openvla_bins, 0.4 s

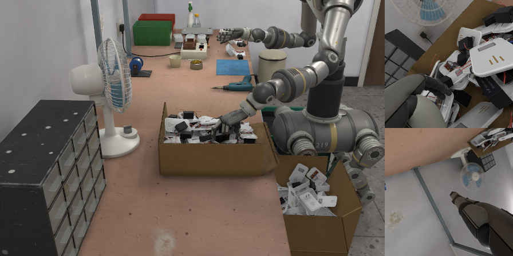R 141 -497 2058, -88 -46 10, -37 56 -74, 25, tips 47 87 62, 23 122 80, 4 129 86, -15 122 82, -33 103 72. L 117 32 1420, -15 91 38, 97 6 23, 73, tips 14 4 104, 20 -80 105, 5 -83 106, -8 -34 55, -18 -33 49. Camera 1533, -1 -88 -48

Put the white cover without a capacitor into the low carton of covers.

128 128 128 128 128 128 79 128 128 128 128 128 128 128 128 128 128 128 128 128 128 128 129 92 110 128 128 128 217 127 127 128 128 128 128 128 131 128 128 128 128 128 128 128
